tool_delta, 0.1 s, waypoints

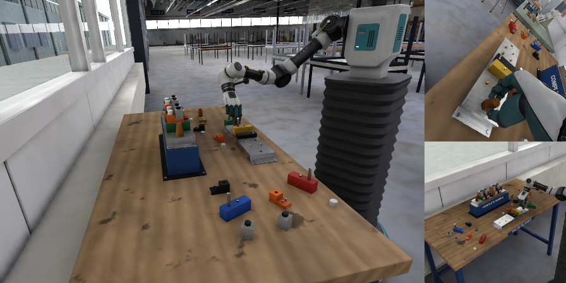R 100 384 1225, -1 100 1, 26 1 -97, 15, tips 14 29 124, 23 60 125, 6 58 125, -10 40 60, -21 39 55. Base. Camera 1327, -1 37 93, 100 4 0

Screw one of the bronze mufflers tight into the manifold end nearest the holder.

R501500501500500596486t503521493i499491497m499489495r500502496l500501497 B500500500
